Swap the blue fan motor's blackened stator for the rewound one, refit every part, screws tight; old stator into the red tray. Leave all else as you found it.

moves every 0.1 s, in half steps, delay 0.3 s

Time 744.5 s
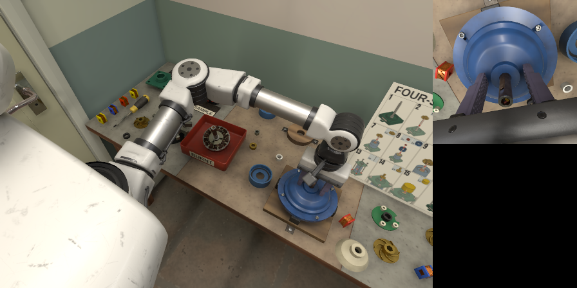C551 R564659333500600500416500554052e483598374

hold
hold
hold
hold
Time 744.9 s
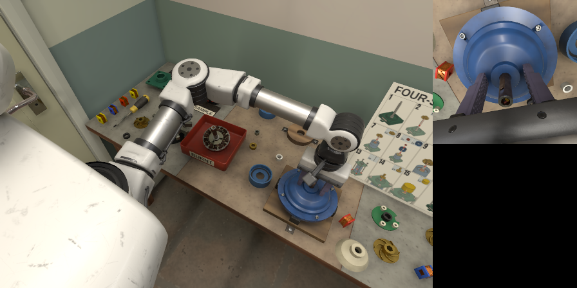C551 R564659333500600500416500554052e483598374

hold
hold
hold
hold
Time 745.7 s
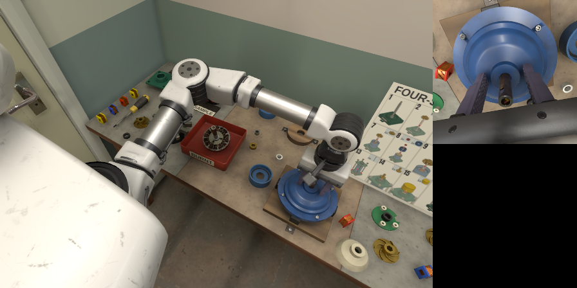C551 R564659333500600500416500554052e483598374

R500424496500496500464
R504428474500474502500
R507448448500450502500
R509474426502430500500
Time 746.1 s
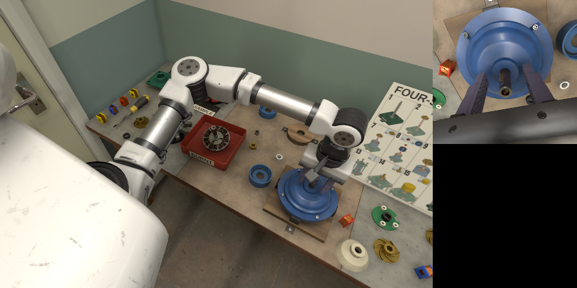C551 R564649333500600500416500553052e483593372

R509502418502420500500e538486474
R507540428502428500500e541520485
R506572446500444500500e535534492
R502584470500470500500e522536499
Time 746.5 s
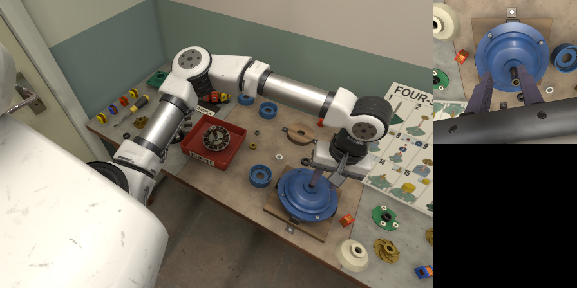C551 R566642319499600501401499511016e489587367

R501578488
R500560498500498498500
R500542502
R500520502
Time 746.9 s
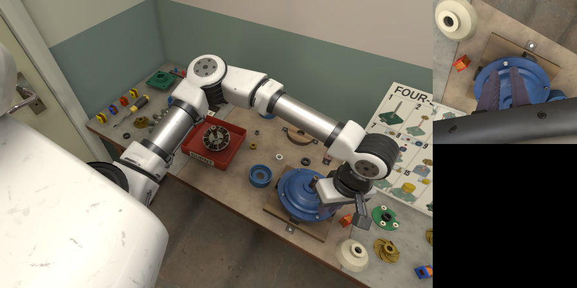C551 R566656312498600500401499486016e495594366

R498506500
hold
hold
hold
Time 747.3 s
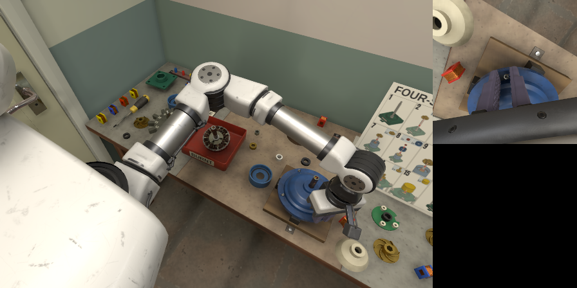C551 R566663312499600500401499485016e495596367

hold
hold
hold
hold
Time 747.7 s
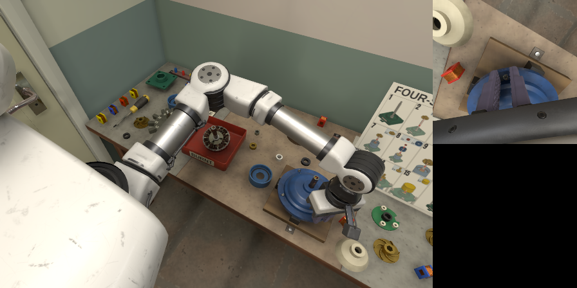C551 R566663312499600500401499485016e495596367

hold
hold
hold
hold
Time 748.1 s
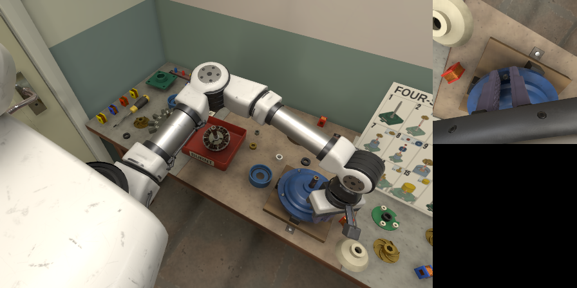C551 R566663312499600500401499485016e495596367

R500502500
R500504500498502500500
R500506500
R500508500
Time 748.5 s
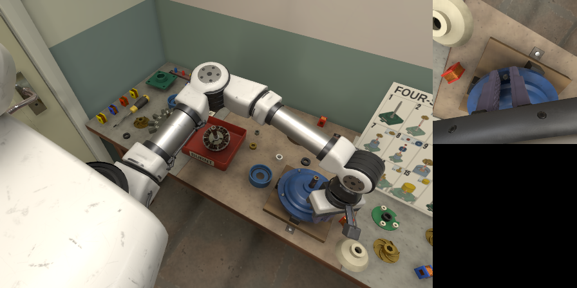C551 R566663312499600500401500485016e495596367

R500508500
R500506500
hold
R500502500
